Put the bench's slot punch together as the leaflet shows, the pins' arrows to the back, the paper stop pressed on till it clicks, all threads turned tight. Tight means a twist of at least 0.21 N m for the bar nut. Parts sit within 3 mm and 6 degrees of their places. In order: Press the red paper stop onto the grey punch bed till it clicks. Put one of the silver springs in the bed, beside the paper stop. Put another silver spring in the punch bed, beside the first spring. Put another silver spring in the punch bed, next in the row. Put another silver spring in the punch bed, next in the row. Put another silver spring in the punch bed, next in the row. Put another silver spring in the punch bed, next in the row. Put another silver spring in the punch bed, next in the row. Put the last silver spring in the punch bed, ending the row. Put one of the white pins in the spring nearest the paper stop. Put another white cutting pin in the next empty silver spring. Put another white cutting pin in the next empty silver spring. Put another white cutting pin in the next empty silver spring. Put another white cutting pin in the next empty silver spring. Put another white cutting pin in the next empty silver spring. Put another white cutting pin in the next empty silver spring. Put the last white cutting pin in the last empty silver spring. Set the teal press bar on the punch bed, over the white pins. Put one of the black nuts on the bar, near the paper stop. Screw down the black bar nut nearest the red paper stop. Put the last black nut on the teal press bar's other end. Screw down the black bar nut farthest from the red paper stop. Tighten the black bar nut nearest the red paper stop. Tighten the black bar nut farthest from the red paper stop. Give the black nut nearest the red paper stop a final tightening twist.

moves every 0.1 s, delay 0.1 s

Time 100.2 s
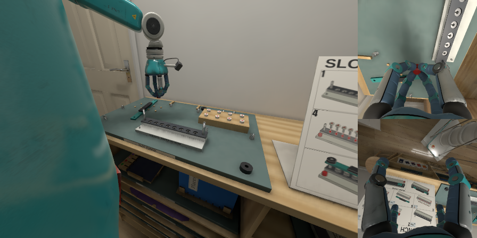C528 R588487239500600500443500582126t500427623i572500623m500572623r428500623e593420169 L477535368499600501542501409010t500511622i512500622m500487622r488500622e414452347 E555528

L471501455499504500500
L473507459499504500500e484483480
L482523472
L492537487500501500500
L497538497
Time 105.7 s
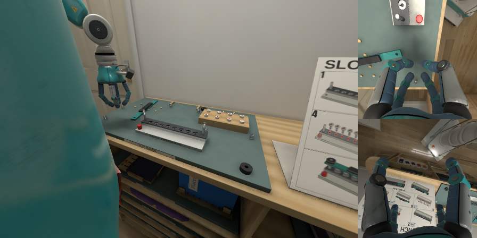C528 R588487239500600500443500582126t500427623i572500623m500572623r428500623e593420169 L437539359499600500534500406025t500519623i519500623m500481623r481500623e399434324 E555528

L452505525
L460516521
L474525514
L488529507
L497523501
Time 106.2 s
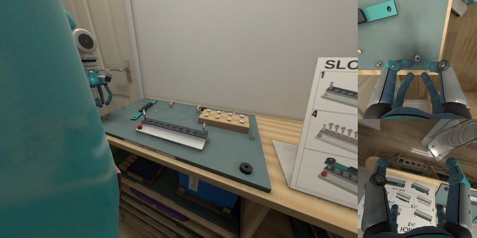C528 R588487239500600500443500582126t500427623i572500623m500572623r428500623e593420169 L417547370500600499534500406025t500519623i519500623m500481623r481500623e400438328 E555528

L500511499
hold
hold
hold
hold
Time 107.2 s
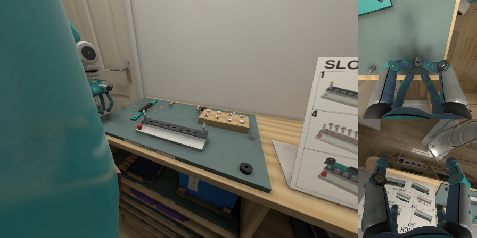C528 R588487239500600500443500582126t500427623i572500623m500572623r428500623e593420169 L417551370499600500534500406025t500519623i519500623m500481623r481500623e401440330 E555528

L500515499
L500517499
L500513500
L499506499
hold
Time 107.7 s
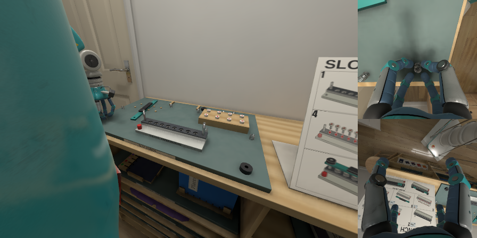C528 R588487239500600500443500582126t500427623i572500623m500572623r428500623e593420169 L417558369499600499534499406025t500519623i519500623m500481623r481500623e403444335 E555528

hold
L500499500
Lt500496500i496500500m500503500r504500500
Lt500495500i490500500m500509500r505500500
Li495500500m500507500
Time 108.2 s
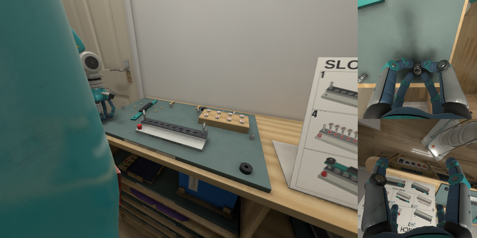C528 R588487239500600500443500582126t500427623i572500623m500572623r428500623e593420169 L417559369499600499534499406024t500518623i519500623m500481623r481500623e403444335 E555528

Lt500495500i495500500r505500500
Lt500495500i496500500m500504500r505500500
Lt500499499i498500499m500502499r502500499
Lt500497497i493500496m500507496r506500496
Lt500494496i490500494m500511494r509500494
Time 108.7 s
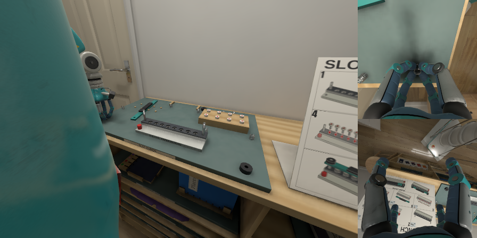C528 R588487239500600500443500582126t500427623i572500623m500572623r428500623e593420169 L417558369499600499534499406012t500513623i512500623m500488623r487500623e403443335 E555528

L500497500t500494497m500509495r509500495
L500485500i492500496r508500496
L500470500e490487481
L499457499
L501450498
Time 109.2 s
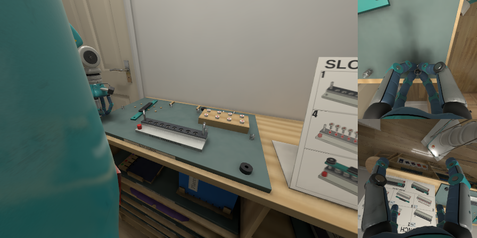C528 R588487239500600500443500582126t500427623i572500623m500572623r428500623e593420169 L417550369499600499534499406010t500512622i511500622m500489622r488500622e399438327 E555528

L513456495499500499500
L527467490499500498500
L540482487499500497500
L547494484498500496500
L550499483498500496500
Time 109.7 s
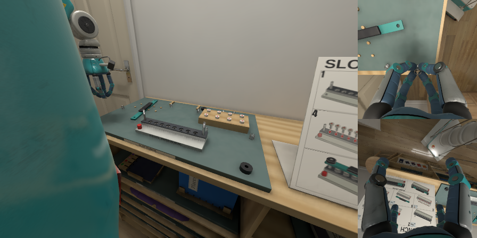C528 R588487239500600500443500582126t500427623i572500623m500572623r428500623e593420169 L431533365502600498534497406010t500512622i511500622m500489622r488500622e398433322 E555528

L551499482498500496500
L551499482498500495500
L551499482498500495500
L551499482498500496500
L549503483498500496500
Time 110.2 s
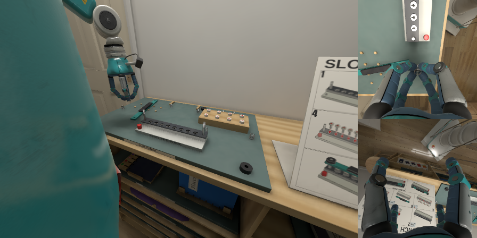C528 R588487239500600500443500582126t500427623i572500623m500572623r428500623e593420169 L458533355510599494533491406010t500512622i511500622m500489622r488500622e403438332 E555528

L535518488
L520532493499500498500
L509535497
L502528499
L500515499
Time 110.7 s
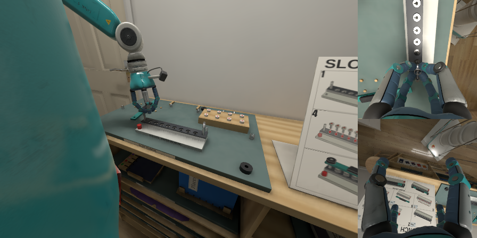C528 R588487239500600500443500582126t500427623i572500623m500572623r428500623e593420168 L472546351513599492533488406010t500512622i511500622m500489622r488500622e410449343 E555528

hold
L499499500
Lr507501497
L499499500
hold
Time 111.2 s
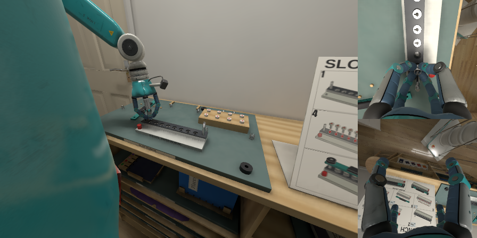C528 R588487239500600500443500582126t500427623i572500623m500572623r428500623e593420169 L472549351513599492533488406010t500512622i511500622m500489622r488500622e410450344 E555528

L499501500
L499503500501500500500
L500505500
L500504500
L499502501
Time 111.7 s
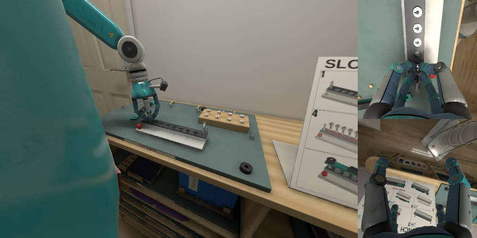C528 R588487239500600500443500582126t500427623i572500623m500572623r428500623e593420169 L472551351513599493533489406010t500512622i511500622m500489622r488500622e411451345 E555528

L497501501
hold
L499500500501500501500
L501500499502500506500
L503500498505500512500
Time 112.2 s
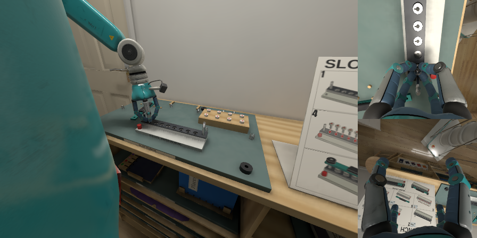C528 R588487239500600500443500582126t500427623i572500623m500572623r428500623e593420169 L471552351512599494533490406010t500512622i511500622m500489622r488500622e411452345 E555528

L503500498506500512500
L502499499
hold
hold
hold
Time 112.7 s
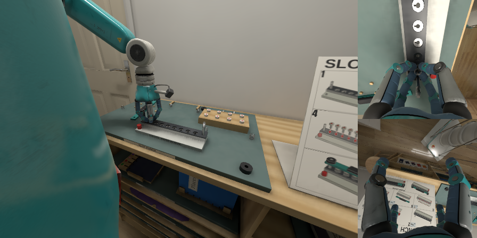C528 R588487239500600500443500582126t500427623i572500623m500572623r428500623e593420169 L472552351499600499534500406010t500512622i511500622m500489622r488500622e414456348 E555528

Lt500497499i496501498m500504498r504501498
Lt500501500i499500500m500501500r501500500
Lt500502500i502500500m500499500r498500500
Lt500503500i503500500m500497500r497500500
L500498500t500503500i504500500m500496500r496500500
Lt500503500m500496500
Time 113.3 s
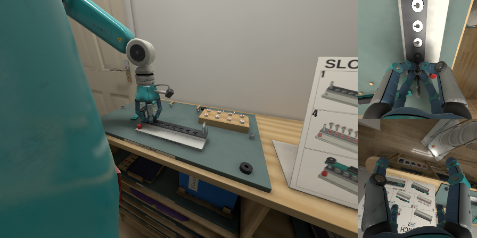C528 R588487239500600500443500582126t500427623i572500623m500572623r428500623e593420169 L472552351499600499534500406015t500515623i513500623m500487622r486500623e414456348 E555528

Li504500500m500496500r497500500
Lt500502500i504500500m500496500r498500500
Lr498500500
Lm500498501
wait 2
L501492499
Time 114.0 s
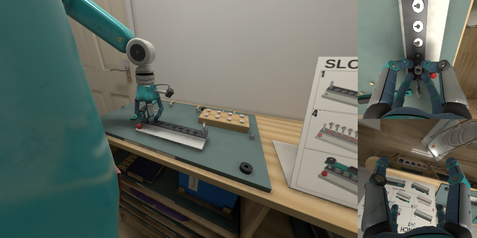C528 R588487239500600500443500582126t500427623i572500623m500572623r428500623e593420169 L472552351499600499534500406024t500519623i519500623m500481623r481500623e414456348 E555528

L505481499
L519478497
L538484495e521514515
L552492494e537525523
L557496493e545527523
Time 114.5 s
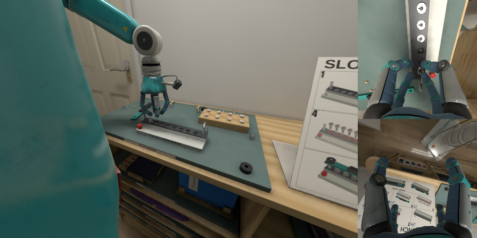C528 R588487239500600500443500582126t500427623i572500623m500572623r428500623e594420169 L481545350499600499534500406024t500519623i519500623m500481623r481500623e418457351 E555528

L558498492e551528520
L556499492
L555500492
L552503492
L542510494
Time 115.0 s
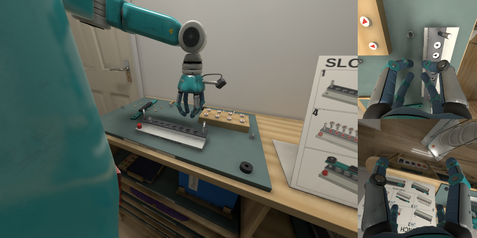C528 R588486239500600500443500582126t500427623i572500623m500572623r428500623e593420168 L514544346499600499534500406024t500519623i519500623m500481623r481500623e449473360 E555528

L525518496
L509518498
L502509500
hold
hold
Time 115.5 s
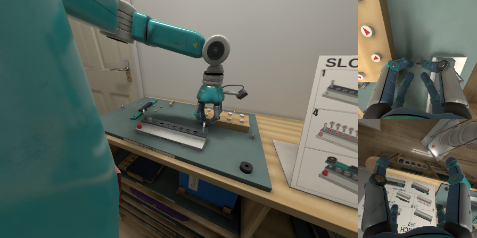C528 R588486239500600500443500582126t500427623i572500623m500572623r428500623e593420168 L524551344499600499534500406024t500519623i519500623m500481623r481500623e457478360 E555528

hold
hold
hold
L498498499
hold
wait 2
